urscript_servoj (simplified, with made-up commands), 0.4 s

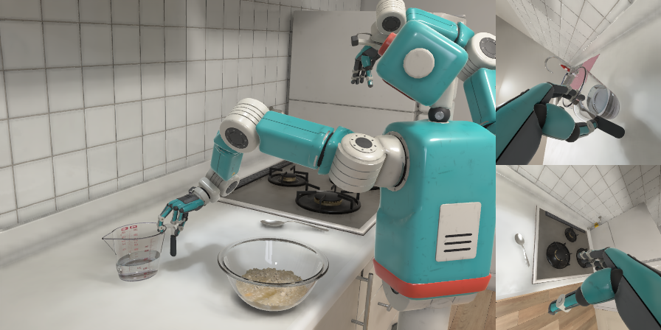R joints 148 12 -88 81 -75 98 -109, 300 23 405, 0 0 -100, 100 0 0, 63, tips 10 -8 81, 14 69 82, 3 70 83, -8 70 80, -19 69 68. L joints -59 130 10 83 -105 83 -34, 272 459 89, -17 38 -91, 39 -82 -41, 29, tips 9 -12 82, 15 -51 83, 4 -51 83, -7 -28 37, -14 -27 34. Torso joints 386. Camera -721 547 504, 93 -24 -26, -24 -97 3
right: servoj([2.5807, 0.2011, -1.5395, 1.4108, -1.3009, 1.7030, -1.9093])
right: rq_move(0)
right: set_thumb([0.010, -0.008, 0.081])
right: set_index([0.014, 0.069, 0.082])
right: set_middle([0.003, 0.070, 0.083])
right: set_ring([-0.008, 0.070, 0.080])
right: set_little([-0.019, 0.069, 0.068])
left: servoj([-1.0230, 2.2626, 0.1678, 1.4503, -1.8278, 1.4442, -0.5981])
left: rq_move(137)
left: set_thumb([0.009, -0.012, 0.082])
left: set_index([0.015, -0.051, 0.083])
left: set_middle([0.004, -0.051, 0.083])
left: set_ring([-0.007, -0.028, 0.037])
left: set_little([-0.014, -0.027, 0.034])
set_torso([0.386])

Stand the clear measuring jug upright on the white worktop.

right: servoj([2.5807, 0.2020, -1.5394, 1.4122, -1.3009, 1.7028, -1.9089])
left: servoj([-0.8362, 2.2640, 0.1189, 1.5377, -1.8147, 1.5342, -0.6514])
left: rq_move(196)
left: set_thumb([0.012, -0.035, 0.075])
left: set_index([0.015, -0.039, 0.081])
left: set_middle([0.004, -0.039, 0.079])
